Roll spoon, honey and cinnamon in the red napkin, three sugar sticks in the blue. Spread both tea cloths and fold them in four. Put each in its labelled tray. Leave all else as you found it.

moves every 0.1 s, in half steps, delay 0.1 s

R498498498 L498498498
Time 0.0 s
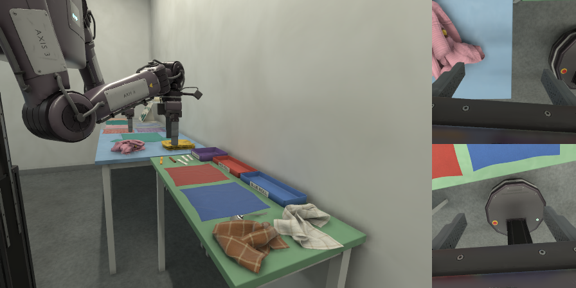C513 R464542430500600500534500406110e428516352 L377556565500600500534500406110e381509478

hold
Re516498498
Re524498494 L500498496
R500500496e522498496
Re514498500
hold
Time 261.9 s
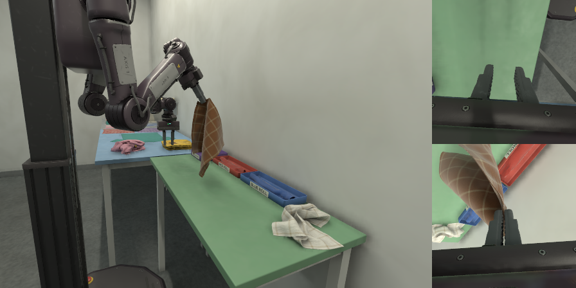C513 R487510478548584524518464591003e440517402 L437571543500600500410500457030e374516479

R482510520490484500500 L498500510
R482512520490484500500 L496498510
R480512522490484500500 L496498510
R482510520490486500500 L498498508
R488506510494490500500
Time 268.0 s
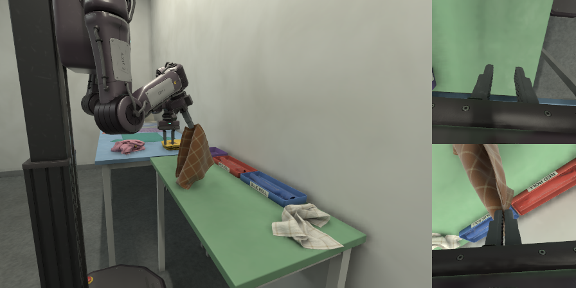C513 R478538472539590519501479598002e441517384 L436571547500600500410500457030e376516480

R522540468496498504500
R522538470498498504500
R522538470498498504500
R522536472496496504500
R524536472496496504500
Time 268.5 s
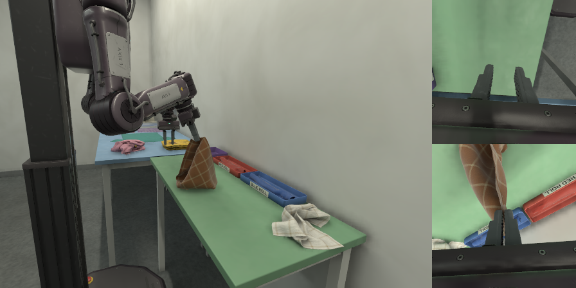C513 R484549464535592517499482598002e444516376 L436571547500600500410500457030e376516480

R526536472496496504500
R528534472496496504500
R528534472496496504500
R528534472496496504500
R530534470496496504500
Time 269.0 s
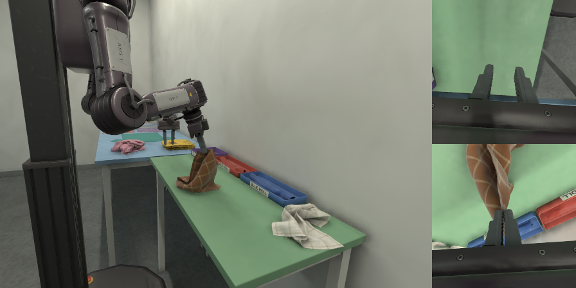C513 R492559456530594515496486599002e448513370 L436571547500600500410500457030e376516480

R530534470496496506500
R530534470496494506500
R530532472496494504500
R532530470496496504500
R530530470496496504500
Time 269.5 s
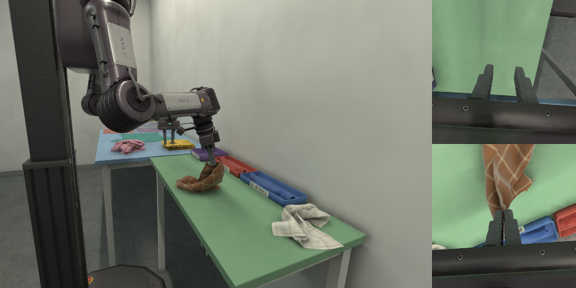C513 R501569449525596512492489599002e454511366 L436571547500600500410500457030e376516480

R530530470496494504500
R532530470496494506500
R534530470496494506500
R534530470496494506500
R532530468496494506500
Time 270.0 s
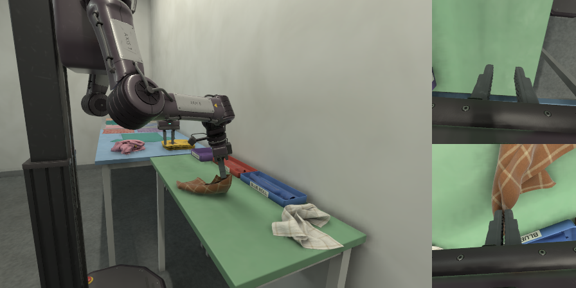C513 R511578440519598510487493599002e460508365 L436571547500600500410500457030e376516480

R532526470496494504500
R532526472496494504500
R530524472496492506500
R528522474496492506500
R528518476496492506500
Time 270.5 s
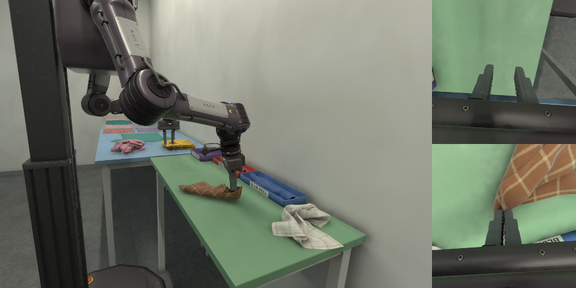C513 R520585433513599507481496598002e466506366 L436571547500600500410500457030e376516480

R526516478494490504500
R524514480494488504500
R520512484496490504500
R510506492498494504500
R502502496
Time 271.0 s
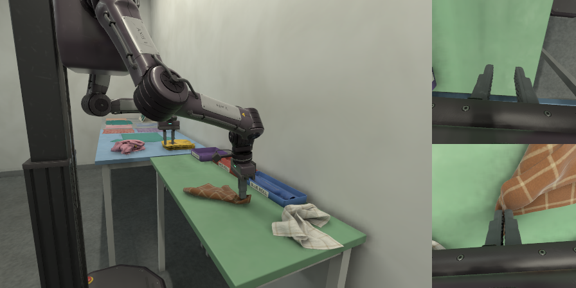C513 R526589428507600504473498596002e471504369 L436571547500600500410500457030e376516480

hold
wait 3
R496498500
R496498502
hold
hold
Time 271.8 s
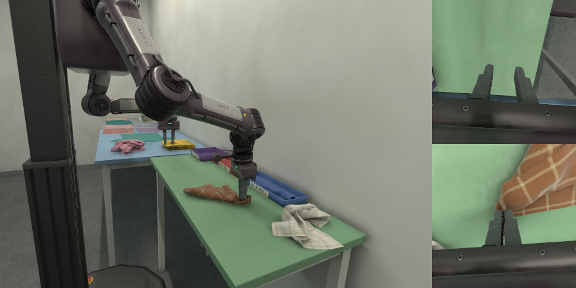C513 R526589428507600504473498596002e471504369 L436571547500600500410500457030e376516480

hold
L520500474500490500500
L542500448500480500500
L550502438500478500500
L550504436500478500503
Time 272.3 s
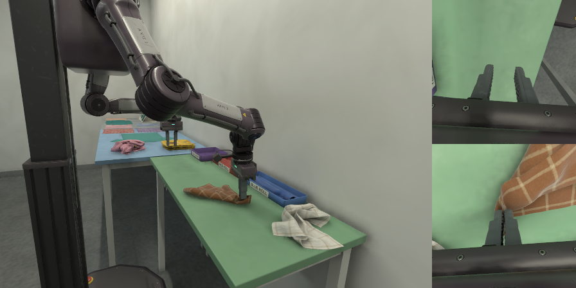C513 R526589428507600504473498596002e471504369 L444571538500600500415500447030e373516482

L548506434500476500500
L546506436500476500500
L546506436500478500500
L546508434500478498500
L548508434500476498500
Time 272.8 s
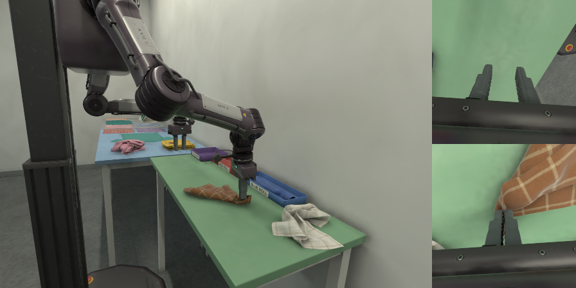C513 R526589428507600504473498596002e471504369 L458573520500600501429500430033e372517489

L548508434498476500500
L546510434498478500500
L544510434500478500500
L544510432500478498500
L546510432500478498500
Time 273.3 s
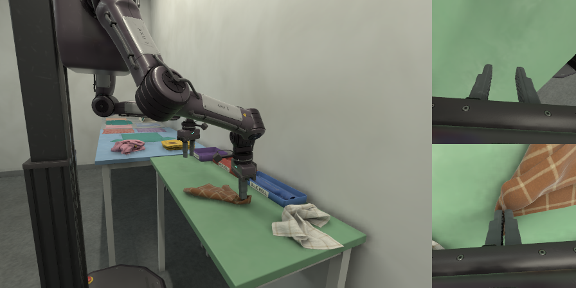C513 R526589428507600504473498596002e471504369 L471576501500600501446500416033e381518494

L544510430500476500500
L544512430498476500500
L544514430498478498500
L540514434500480498500
L522508460500488500500
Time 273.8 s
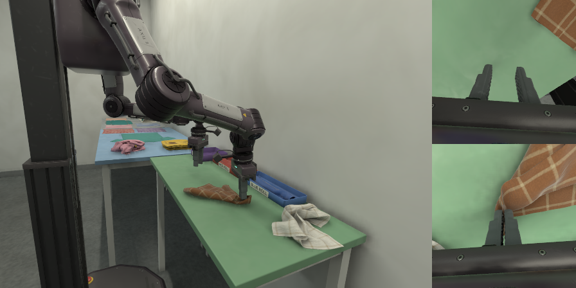C513 R526589428507600504473498596002e471504369 L484580482500600501466500406033e395517491

L506502488
Le498500506
hold
hold
Le504500506
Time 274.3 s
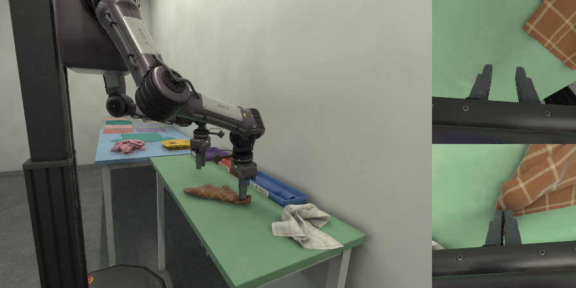C513 R526589428507600504473499596002e471504369 L485581481500600500467500406033e395517492

hold
Le510498508
Le516498508
Le518498510
Le520496508
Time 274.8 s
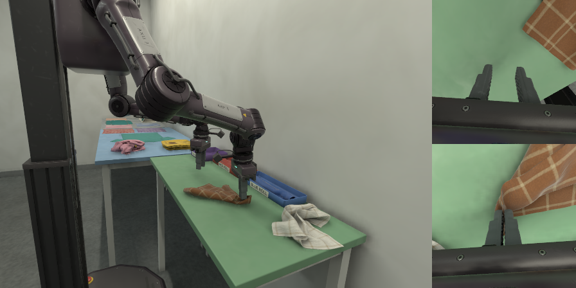C513 R526589428507600504473498596002e471504369 L485581481500600501467500406033e398517494

Le520496508
L500500494500498500503e524494510
L516508470500490500500e538490506
L534516442498482500500e552486496
L542520428498478500500
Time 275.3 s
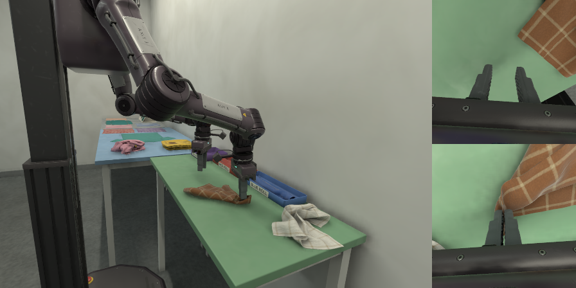C513 R526589428507600504473499596002e471504369 L489583474500600500474500403036e406515496

L540520432500478500500
L522510460
L504502488500496498500
hold
hold
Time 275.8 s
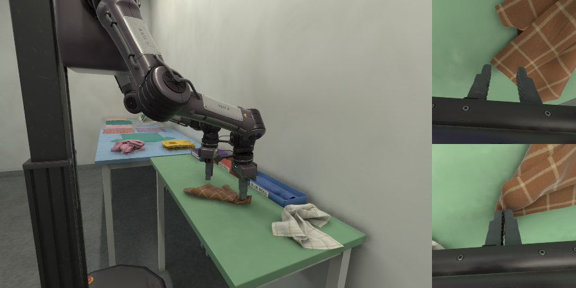C513 R526589428507600504473498596002e471504369 L495586464500600500485500401036e413512493

hold
hold
hold
L498498500
Le518492510
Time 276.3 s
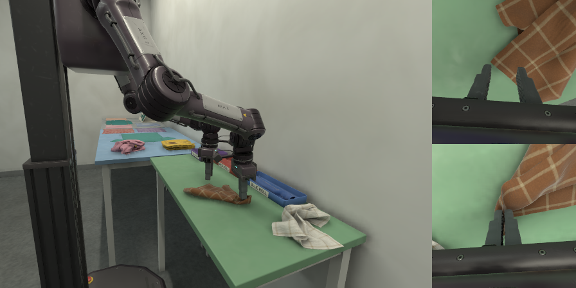C513 R526589428507600504473498596002e471504369 L495586464500600500484500401036e413512493

Le530488516
Le532486518
Le532484516
Le532482516
hold
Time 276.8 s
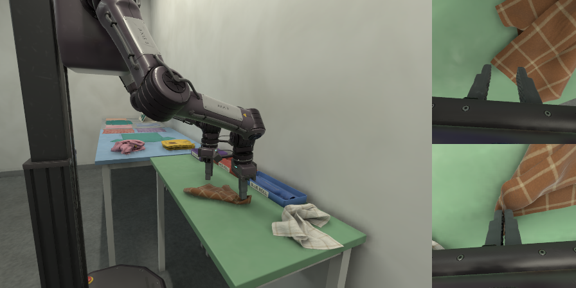C513 R526589428507600504473498596002e471504369 L495586464500600500484500401036e420509498

hold
hold
B500499500
B500492500
B500479500
B500468500
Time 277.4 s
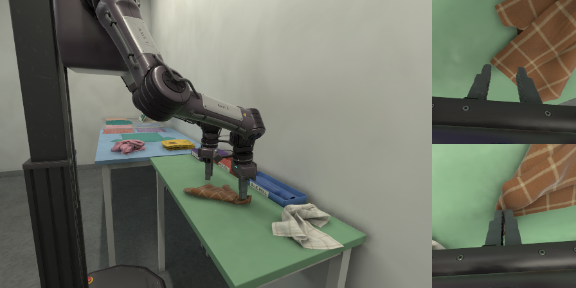C513 R527589427507600503473499596002e473504365 L495586463500600500484500401036e422509495

B500465500
B500472500
B500485500
hold
hold
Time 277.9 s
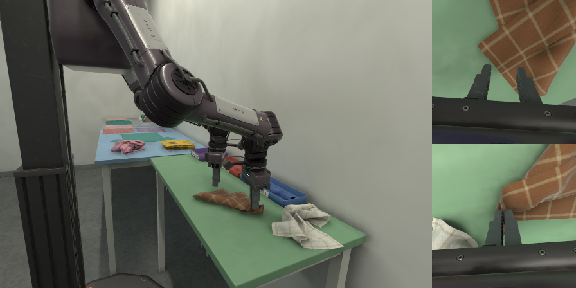C513 R534590412507600504473498596002e478504354 L503586448499600501484501401036e427509484

hold
hold
hold
hold
L498498500
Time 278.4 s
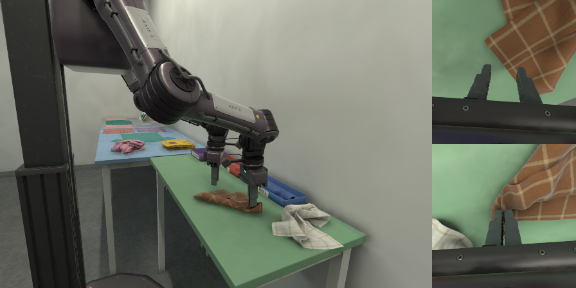C513 R533589414507600504473498596002e478504355 L502586450500600500484500401036e427509484

hold
hold
hold
hold
R498498496504488500500 L508496504500496500500
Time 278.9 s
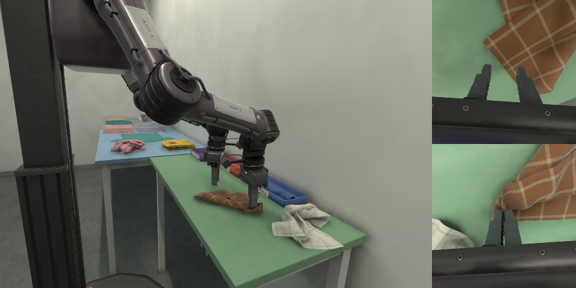C513 R533589414507600504473498596002e478504355 L501586450500600500484500401036e427509484

R494496496506476500500 L516496510500492500500
R492496498506472502500 L518496514500492500500
R492496500506472502500 L516496514500492500500
R494494500508472500500 L518496514500490498500
R492494500508472500500 L518496514500490498500
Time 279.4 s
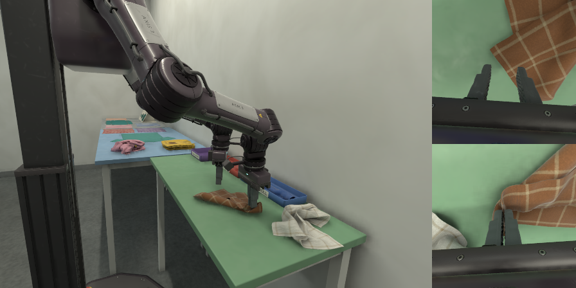C513 R532589413505599510452493588002e479501351 L506585453500600500491500400036e431507484

R492496498506472502500 L518496512500492500500
R494496498506472502500 L518496512500492500500
R494496498506472502500 L518494514500490498500
R492496498506476500500 L516496514500492498500
R494496498504486500500 L508496508500496500500
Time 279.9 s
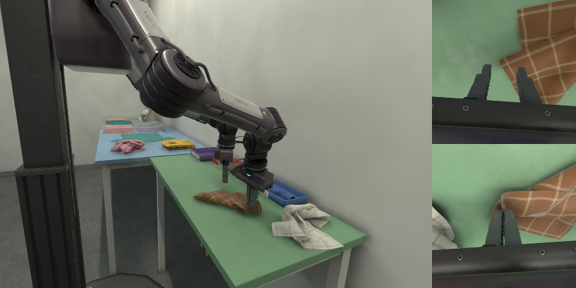C513 R531588413500599517431487571002e481499348 L512584457500600500500500400036e435504484

R496496500502494500500
L498498500
hold
hold
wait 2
L494498502
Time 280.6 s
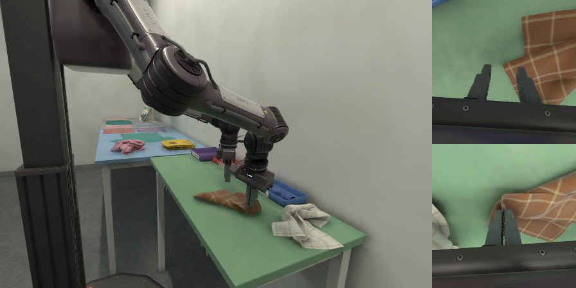C513 R531588413499598519428486568002e481499348 L513584457500600500501500400036e435504484

hold
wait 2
R496500502 L496498502
R494500504 L496498506 B500498500
R492498508 L494498510 B500495500
R492498512 L492498512 B500493500
